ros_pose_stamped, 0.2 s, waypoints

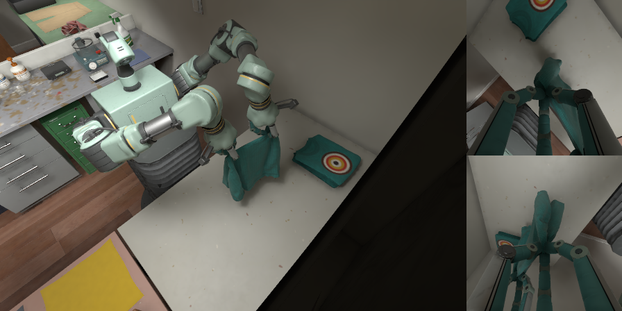R 520 62 312, 1 29 -96, -98 19 4, 2, tips 0 -10 143, 7 5 142, -7 5 143. L 547 201 315, 1 24 -97, 98 -20 -4, 0, tips 0 12 144, 4 -4 141, -6 -4 143. Base. Camera 896 -237 901, -48 39 -78, 69 72 -6
right_pose: {position: {x: 0.5200, y: 0.0619, z: 0.3124}, orientation: {x: -0.626, y: 0.767, z: 0.107, w: 0.097}}
right_gripper: {position: 0.0018}
right_thumb: {thumb_x: 0.0000, thumb_y: -0.0099, thumb_z: 0.1432}
right_index: {index_x: 0.0072, index_y: 0.0046, index_z: 0.1420}
right_middle: {middle_x: -0.0067, middle_y: 0.0047, middle_z: 0.1425}
left_pose: {position: {x: 0.5472, y: 0.2013, z: 0.3146}, orientation: {x: -0.769, y: -0.628, z: -0.082, w: 0.090}}
left_gripper: {position: 0.0000}
left_thumb: {thumb_x: 0.0000, thumb_y: 0.0116, thumb_z: 0.1439}
left_index: {index_x: 0.0042, index_y: -0.0039, index_z: 0.1414}
left_middle: {middle_x: -0.0057, middle_y: -0.0036, middle_z: 0.1426}
base: {forward: 0.0000, left: 0.0000, turn_left: 0.000}

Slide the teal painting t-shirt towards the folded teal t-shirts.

right_pose: {position: {x: 0.5111, y: 0.0758, z: 0.3124}, orientation: {x: -0.621, y: 0.768, z: 0.115, w: 0.100}}
right_gripper: {position: 0.0230}
right_thumb: {thumb_x: 0.0000, thumb_y: 0.0127, thumb_z: 0.1281}
right_index: {index_x: -0.0199, index_y: -0.0115, index_z: 0.1180}
right_middle: {middle_x: 0.0202, middle_y: -0.0113, middle_z: 0.1176}
left_pose: {position: {x: 0.5440, y: 0.2153, z: 0.3146}, orientation: {x: -0.772, y: -0.623, z: -0.083, w: 0.100}}
left_gripper: {position: 0.0247}
left_thumb: {thumb_x: 0.0000, thumb_y: -0.0117, thumb_z: 0.1279}
left_index: {index_x: -0.0207, index_y: 0.0121, index_z: 0.1181}
left_middle: {middle_x: 0.0224, middle_y: 0.0122, middle_z: 0.1173}
base: {forward: 0.0001, left: -0.0001, turn_left: 0.000}
